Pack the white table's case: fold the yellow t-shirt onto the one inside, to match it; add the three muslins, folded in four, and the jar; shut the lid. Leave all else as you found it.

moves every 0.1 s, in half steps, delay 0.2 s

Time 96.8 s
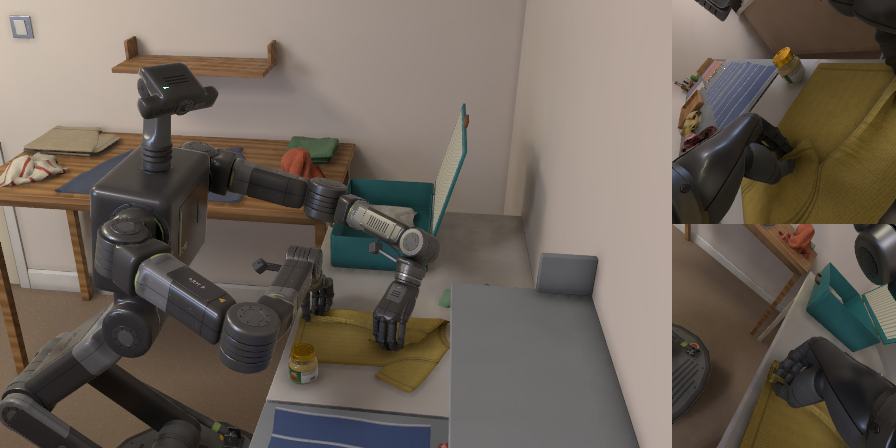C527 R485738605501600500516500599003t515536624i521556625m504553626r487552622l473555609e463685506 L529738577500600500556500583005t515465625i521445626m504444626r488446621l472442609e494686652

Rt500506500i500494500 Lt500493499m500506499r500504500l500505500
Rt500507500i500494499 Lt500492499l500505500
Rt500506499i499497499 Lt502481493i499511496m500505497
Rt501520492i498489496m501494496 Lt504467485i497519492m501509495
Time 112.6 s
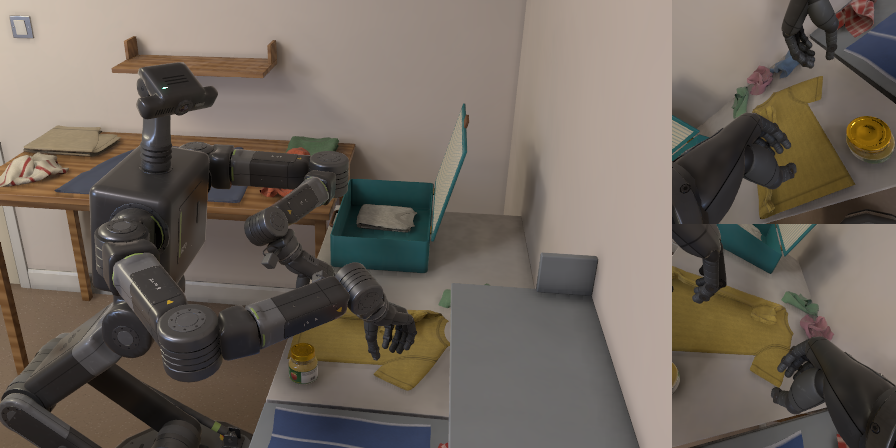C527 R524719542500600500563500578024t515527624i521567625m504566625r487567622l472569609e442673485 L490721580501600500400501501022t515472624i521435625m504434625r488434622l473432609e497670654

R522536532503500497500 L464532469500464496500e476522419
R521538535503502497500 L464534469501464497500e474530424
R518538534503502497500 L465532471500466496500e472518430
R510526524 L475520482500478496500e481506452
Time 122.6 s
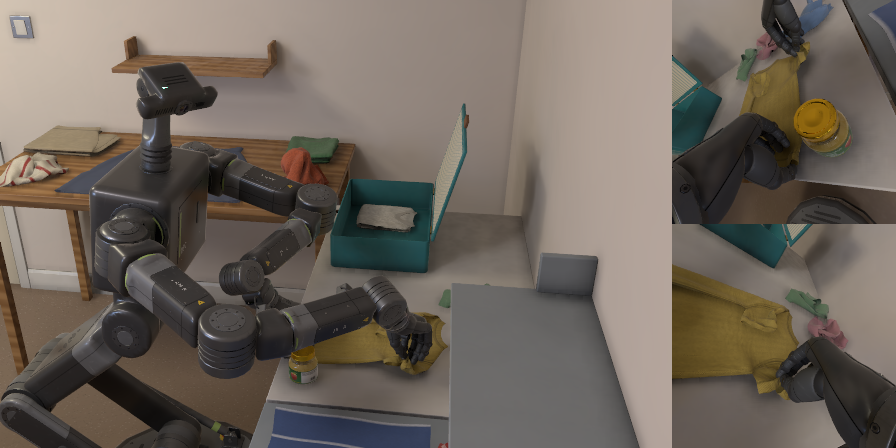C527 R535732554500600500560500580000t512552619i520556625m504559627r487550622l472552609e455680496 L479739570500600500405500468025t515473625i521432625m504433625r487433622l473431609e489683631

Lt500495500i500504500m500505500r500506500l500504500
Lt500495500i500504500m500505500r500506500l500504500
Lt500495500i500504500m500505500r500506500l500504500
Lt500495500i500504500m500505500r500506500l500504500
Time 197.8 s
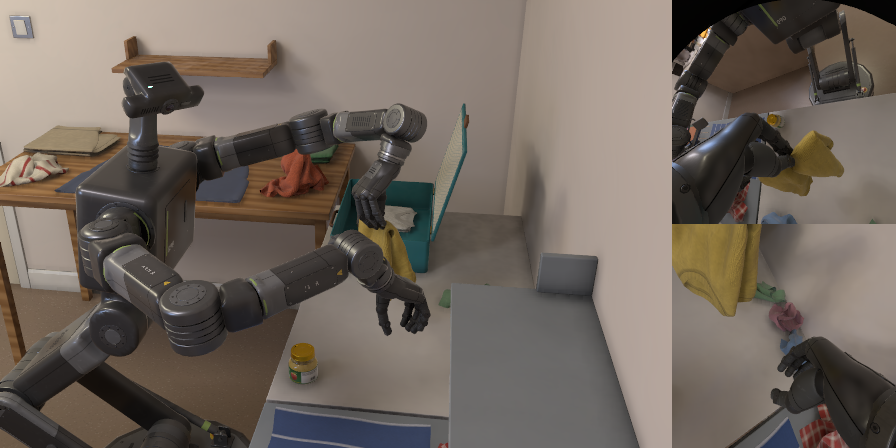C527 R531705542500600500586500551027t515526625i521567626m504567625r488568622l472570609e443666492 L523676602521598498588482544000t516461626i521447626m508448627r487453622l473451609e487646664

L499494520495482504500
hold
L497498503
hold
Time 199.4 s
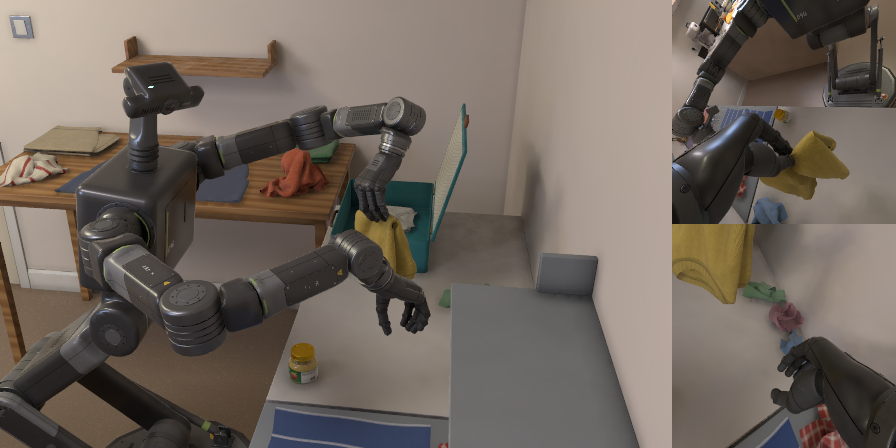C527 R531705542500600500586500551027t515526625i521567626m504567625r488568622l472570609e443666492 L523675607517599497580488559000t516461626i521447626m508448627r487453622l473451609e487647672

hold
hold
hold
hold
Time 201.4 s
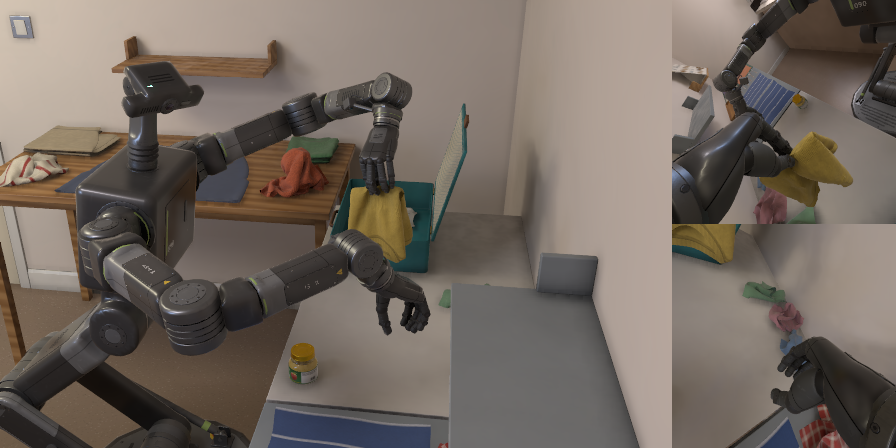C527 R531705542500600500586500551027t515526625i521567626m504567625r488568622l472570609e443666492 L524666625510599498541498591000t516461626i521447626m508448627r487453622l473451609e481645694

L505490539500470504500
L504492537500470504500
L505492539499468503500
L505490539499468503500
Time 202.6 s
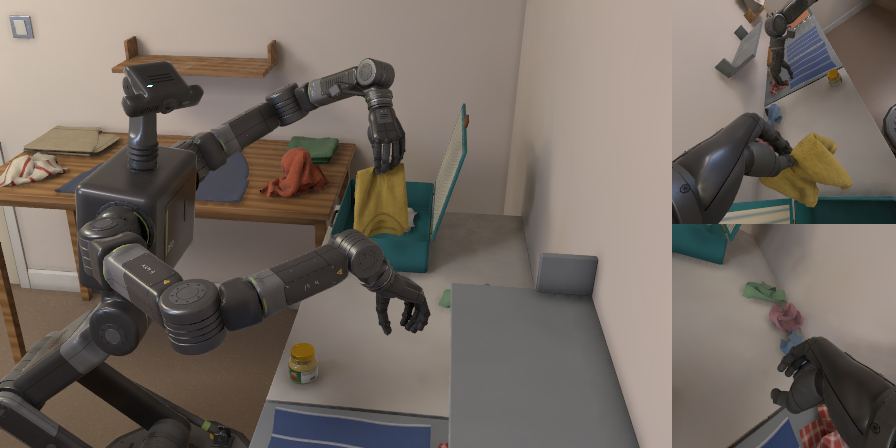C527 R531705542500600500586500551027t515526625i521567626m504567625r488568622l472570609e443666492 L528663648502600500480500598000t516461626i521447626m508448627r487453622l473451609e469645714

L505496545499472503500
L503498529500482500500
L498498512500492500500
L498498501
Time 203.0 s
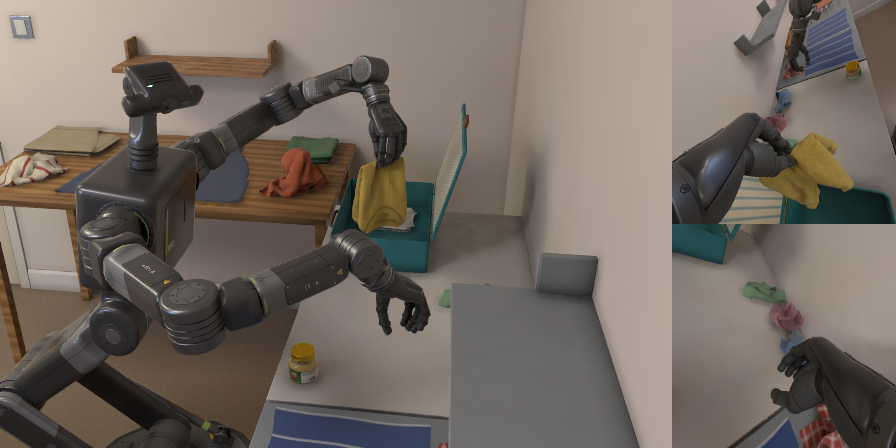C527 R531705542500600500586500551027t515526625i521567626m504567625r488568622l472570609e443666492 L529663657500600500460500592000t516461626i521447626m508448627r487453622l473451609e465646720

hold
hold
hold
L501496519500488500500
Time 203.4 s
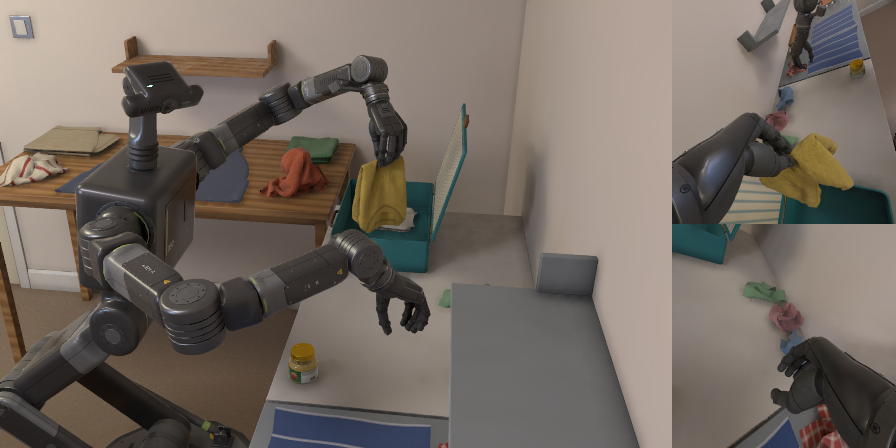C527 R531705542500600500586500551027t515526625i521567626m504567625r488568622l472570609e443666492 L529663658500600500459500591000t516461626i521447626m508448627r487453622l473451609e464646721

L505496539500476500500
L509498555500470500500
L511498558500468500500e473502524
L512498558500468500500e474500521
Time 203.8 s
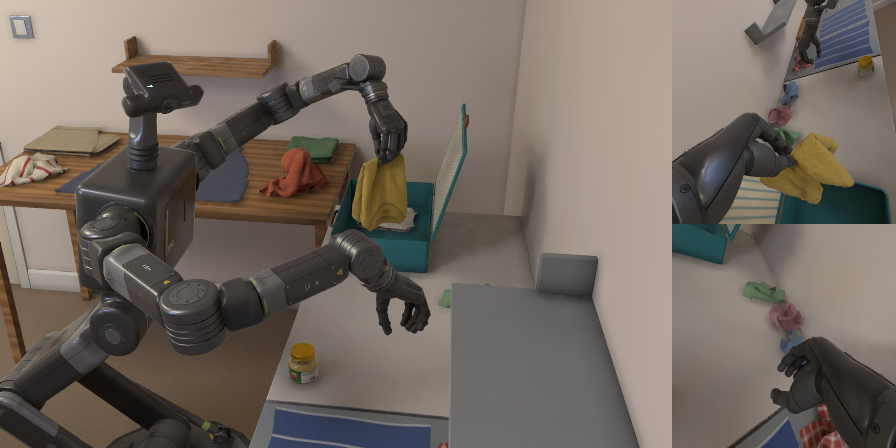C527 R531705542500600500586500551027t515526625i521567626m504567625r488568622l472570609e443666492 L530663662500600500450500587000t516461626i521447626m508448627r487453622l473451609e462646722

L514498557502468499500e479500517
L515498559502470499500e481504516
L516496560500470500500e482500514
L517496562500468500500e484504513
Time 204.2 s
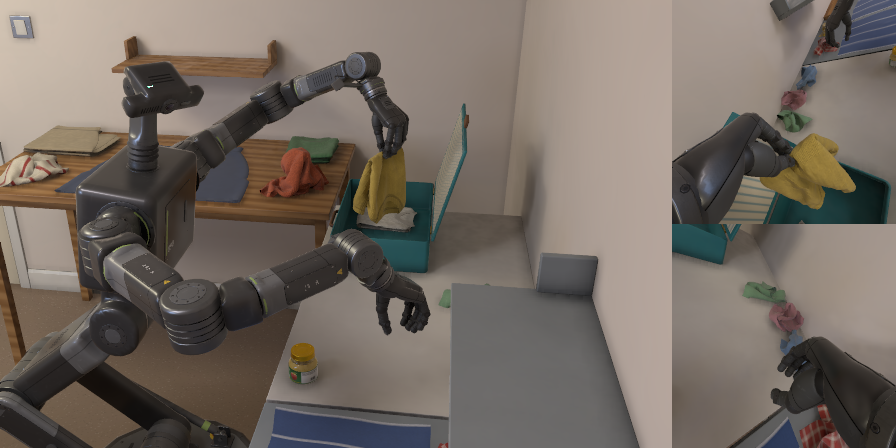C527 R531705543500600500586500551027t515526625i521567626m504567625r488568622l472570609e443666492 L533663674500600500433500574000t516461626i521447626m508448627r487453622l473451609e458646727

L517498562500468500500e487502510
L519498563502468499500e489504509
L520498565502470499500e491500506
L520496565502470499500
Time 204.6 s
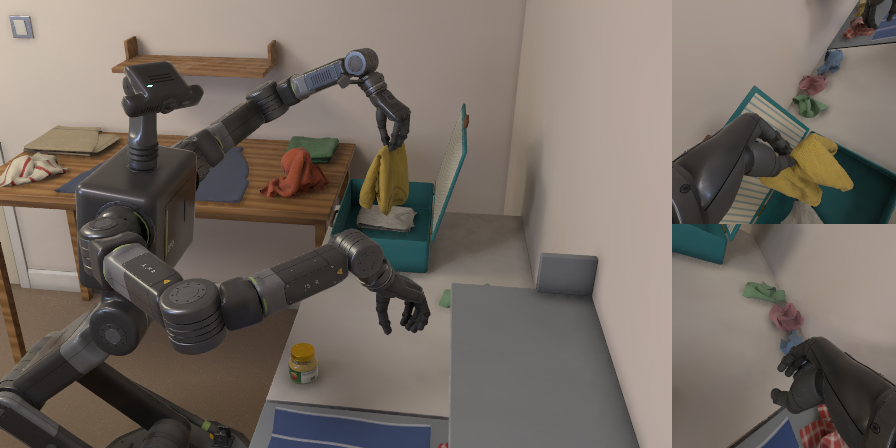C527 R531705543500600500586500551027t515526625i521567626m504567625r488568622l472570609e443666492 L537663686500600499419500558000t516461626i521447626m508448627r487453622l473451609e454647729

L519498568500472500500
L523500573500476500500
L529502577500480500500
L537506582502480499500
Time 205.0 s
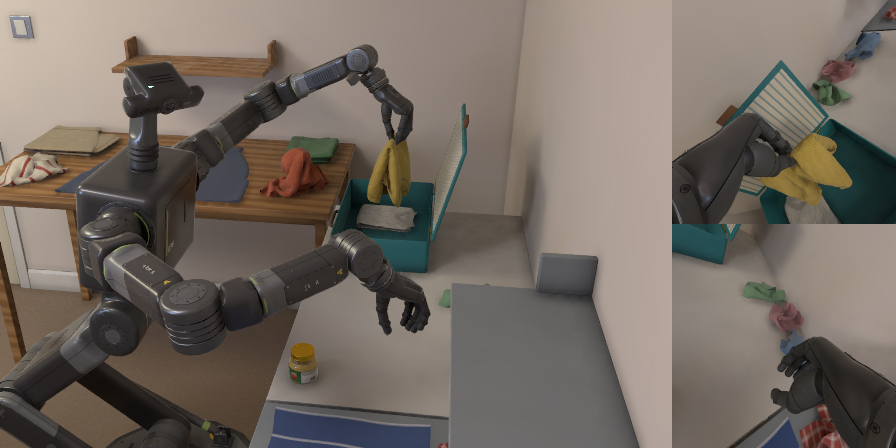C527 R531705543500600500586500551027t515526625i521567626m504567625r488568622l472570609e443666492 L541663699499600499409500541000t516461626i521447626m508448627r487453622l473451609e453647730

L540512583502482499500
L541516580502482499500
L542518578502482499500
L540520568501482497500e533494474
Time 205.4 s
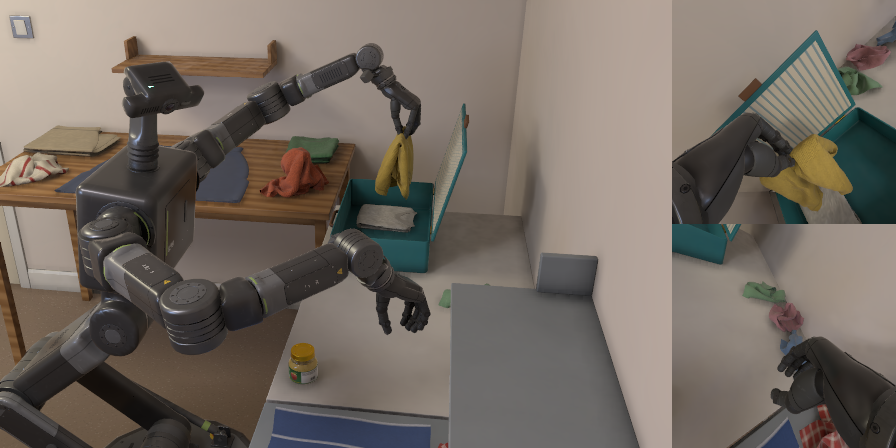C527 R531705543500600500586500551027t515526625i521567626m504567625r488568622l472570609e443666492 L549665716499600500404499529000t516461626i521447626m508448627r487453622l473451609e455648729

L536526557501484497500e529500475
L528536543499488492500e509512494
L522550532498494486500
L517568526498498479500
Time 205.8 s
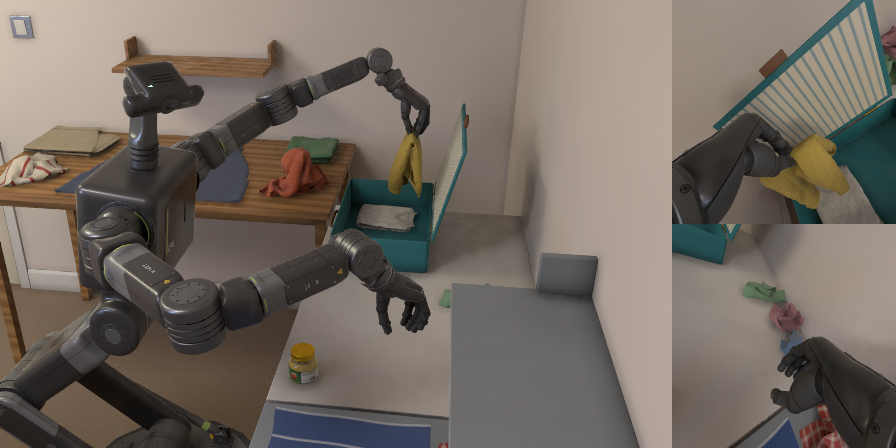C527 R531705543500600500586500551027t515526625i521567626m504567625r488568622l472570609e443666492 L557671729500600500402500518000t516461626i521447626m508448627r487453622l473451609e461647724

L516578517498500479500
L508556510498500486500
L503522501
hold
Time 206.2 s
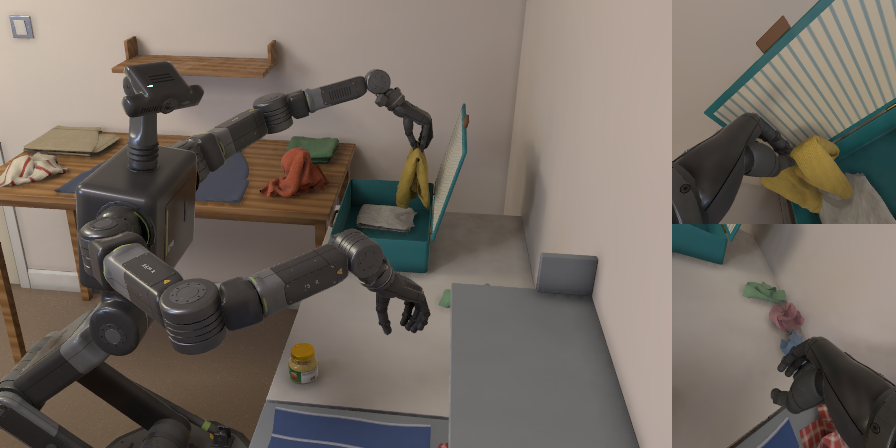C527 R531705543500600500586500551027t515526625i521567626m504567625r488568622l472570609e443666492 L561685734512599498402512516000t516461626i521447626m508448627r487453622l473451609e458655729

hold
hold
hold
hold
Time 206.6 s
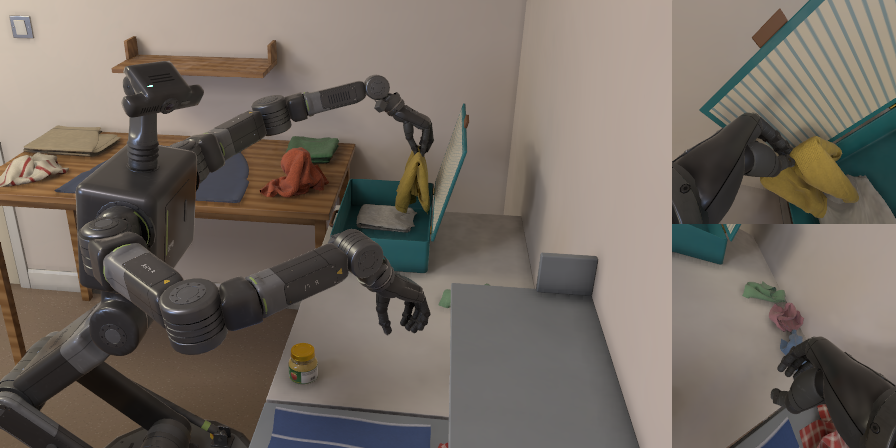C527 R531705542500600500586500551027t515526625i521567626m504567625r488568622l472570609e443666492 L562686734514599498402514516000t516461626i521447626m508448627r487453622l473451609e457657730

L497496497
hold
L497494497
hold
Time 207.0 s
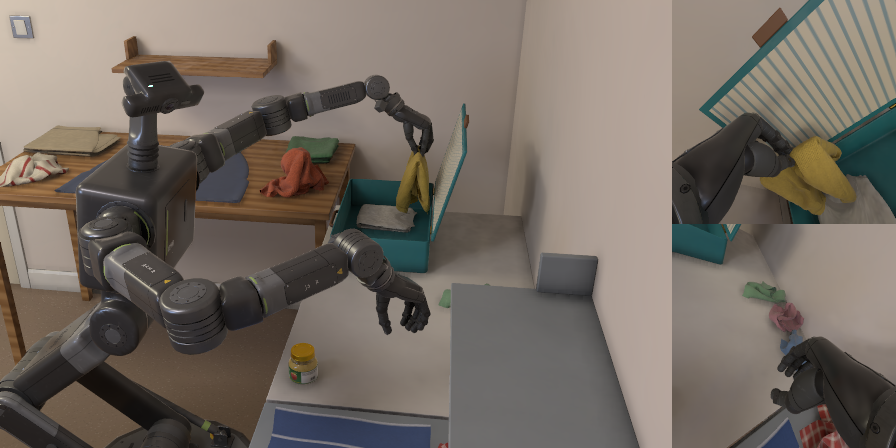C527 R531705543500600500586500551027t515526625i521567626m504567625r488568622l472570609e443666492 L562686734513599498402514516000t516461626i521447626m508448627r487453622l473451609e457657730

hold
hold
hold
hold
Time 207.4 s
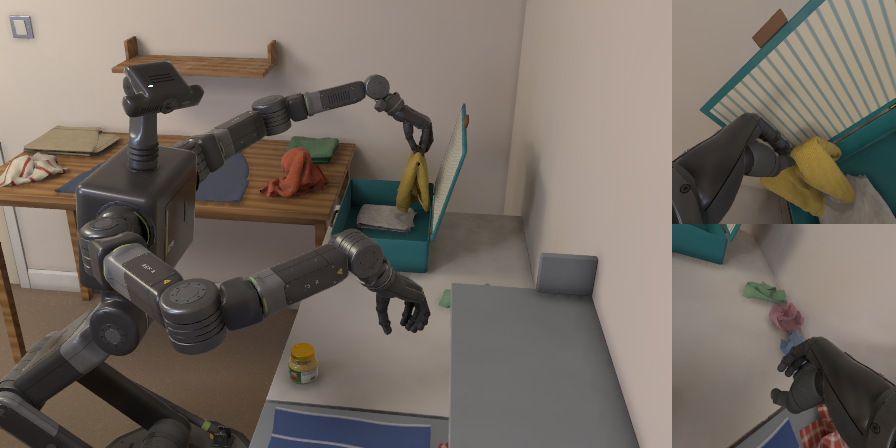C527 R531705543500600500586500551027t515526625i521567626m504567625r488568622l472570609e443666492 L562686734513599498402514516000t516461626i521447626m508448627r487453622l473451609e457657730

hold
hold
hold
hold
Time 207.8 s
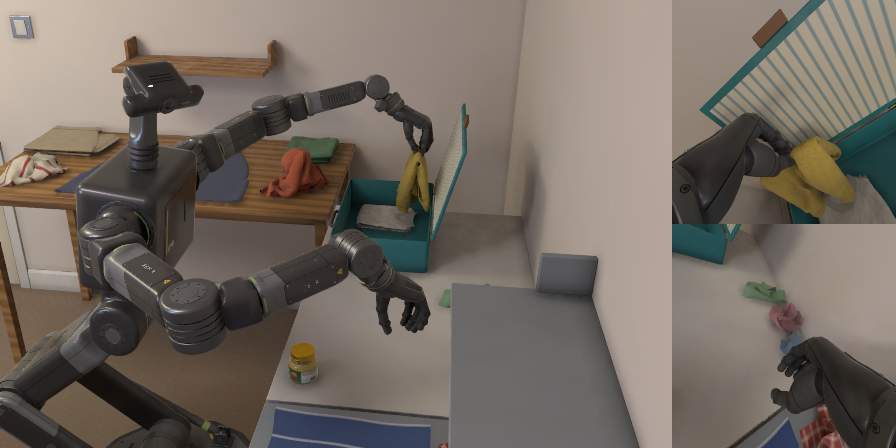C527 R531705543500600500586500551027t515526625i521567626m504567625r488568622l472570609e443666492 L562686734514599498402514516000t516461626i521447626m508448627r487453622l473451609e457657730

hold
hold
hold
hold
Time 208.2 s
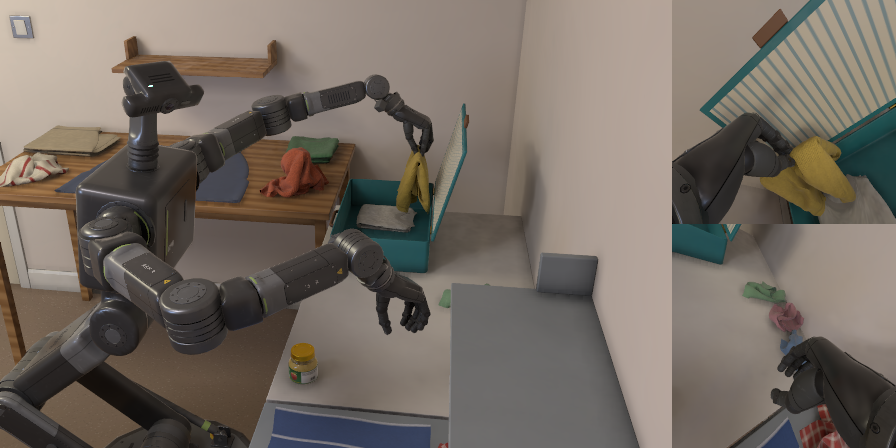C527 R531705543500600500586500551027t515526625i521567626m504567625r488568622l472570609e443666492 L562686734514599498402514516000t516461626i521447626m508448627r487453622l473451609e457657730

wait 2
L501500497497498488500
L505502496495498478500
L505504496495500472500
L507502495494500470500
L507502495494500470500
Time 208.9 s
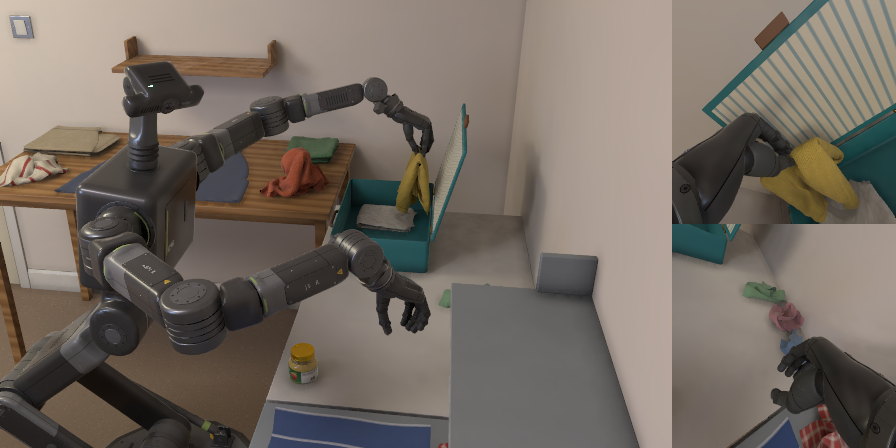C527 R531705543500600500586500551027t515526625i521567626m504567625r488568622l472570609e443666492 L563686734520598497403520515000t516461626i521447626m508448627r487453622l473451609e454659732

L507504495495500472500
L507504495495500472500
L507504495494500470500
L507504495494500470500
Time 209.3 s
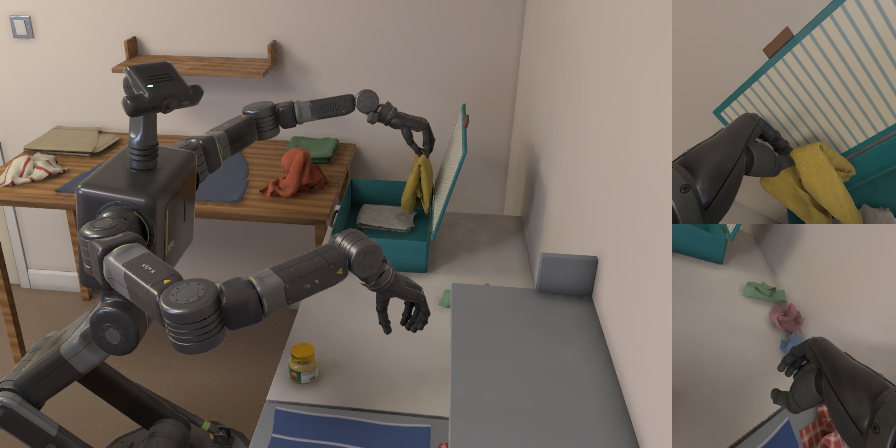C527 R531705543500600500586500551027t515526625i521567626m504567625r488568622l472570609e443666492 L565687733539592494409539514000t516461626i521447626m508448627r487453622l473451609e448663736

L507504495496500469500
L507504495496498469500
L507504495496498474500
L504502499497500482500
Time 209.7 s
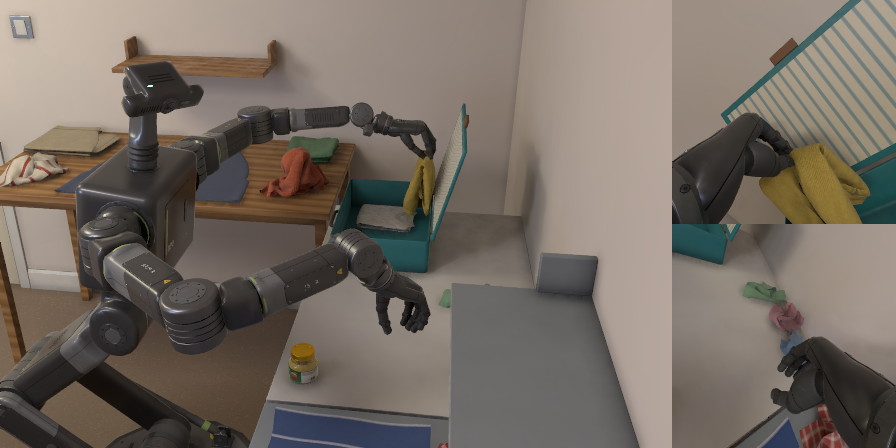C527 R531705543500600500586500551027t515526625i521567626m504567625r488568622l472570609e443666492 L568688732556582491419557513000t516461626i521447626m508448627r487453622l473451609e444667739

L501498497499500492500
hold
L497496497
hold
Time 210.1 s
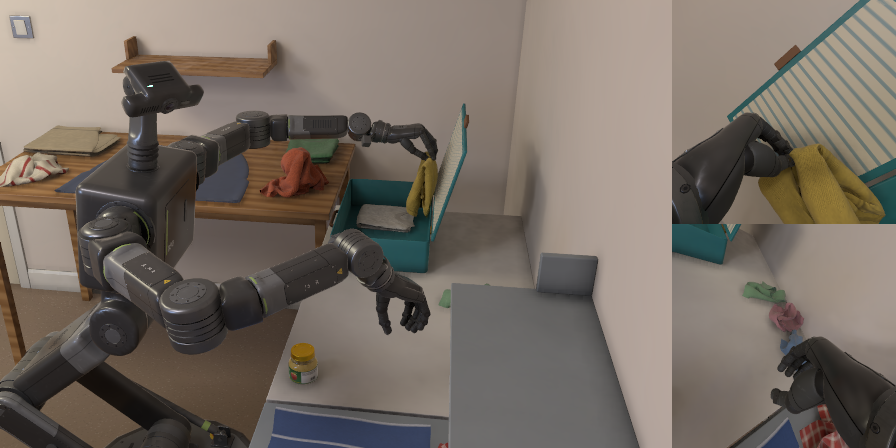C527 R531705543500600500586500551027t515526625i521567626m504567625r488568622l472570609e443666492 L570689732566574490427567511000t516461626i521447626m508448627r487453622l473451609e442670739

hold
hold
hold
hold
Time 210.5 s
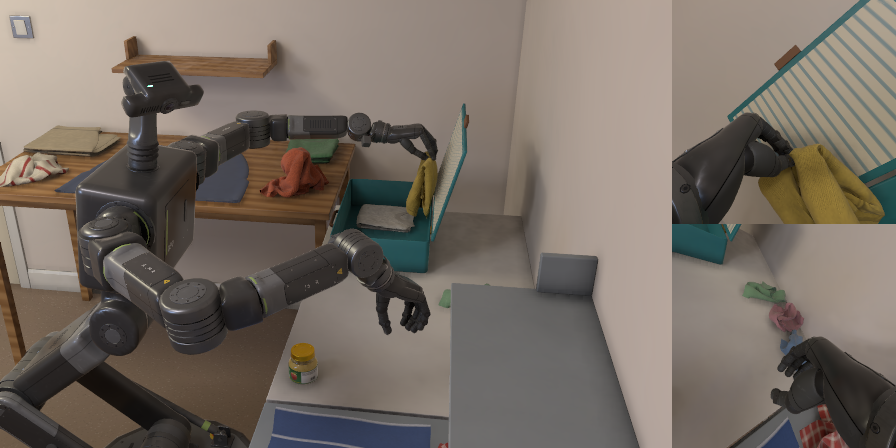C527 R531705543500600500586500551027t515526625i521567626m504567625r488568622l472570609e443666492 L569689732566574490427567511000t516461626i521447626m508448627r487453622l473451609e442670739

hold
hold
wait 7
Le504516499
hold
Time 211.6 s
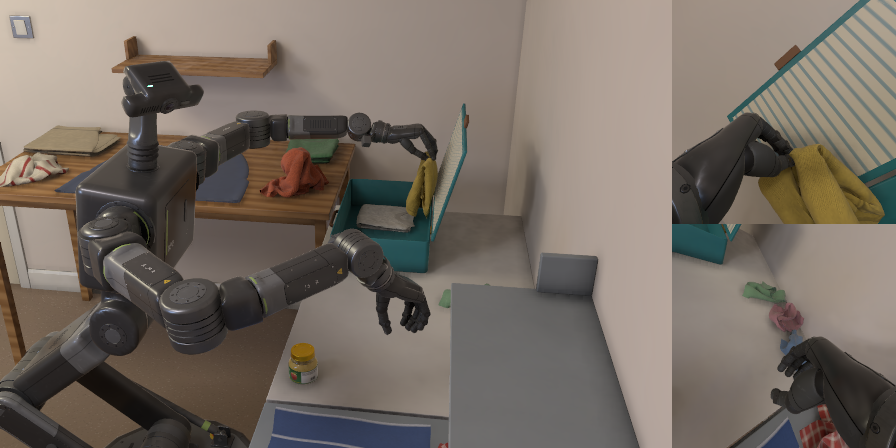C527 R531705543500600500586500551027t515526625i521567626m504567625r488568622l472570609e443666492 L569689732566574490427567511000t516461626i521447626m508448627r487453622l473451609e442670739

Le501526497
Le503526497
Le505528496
Le505524496
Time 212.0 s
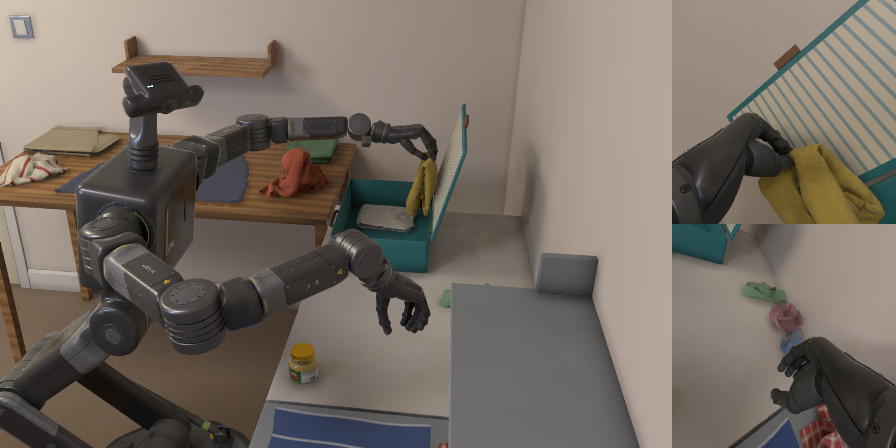C527 R531705543500600500586500551027t515526625i521567626m504567625r488568622l472570609e443666492 L570689732566574490427567511000t516461626i521447626m508448627r487453622l473451609e443673739

L499496496e504526494
Le506528493
Le505530491
Le509534490
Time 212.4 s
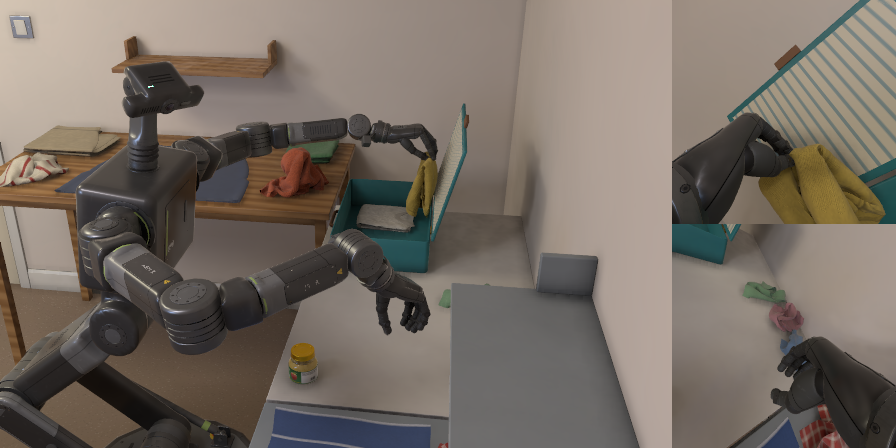C527 R531705543500600500586500551027t515526625i521567626m504567625r488568622l472570609e443666492 L569689732566574490427567511000t516461626i521447626m508448627r487453622l473451609e443678738

Le510536487
Le511540485
Le512540482
Le515544479
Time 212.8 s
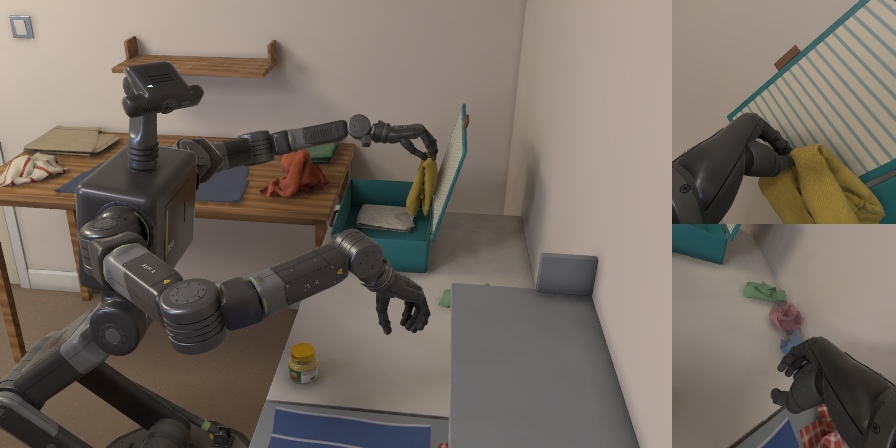C527 R531705543500600500586500551027t515526625i521567626m504567625r488568622l472570609e443666492 L569689732566574490427567511000t516461626i521447626m508448627r487453622l473451609e444684737

Le518544475
Le521544472
L499498496e520542470
L497508493e513532478
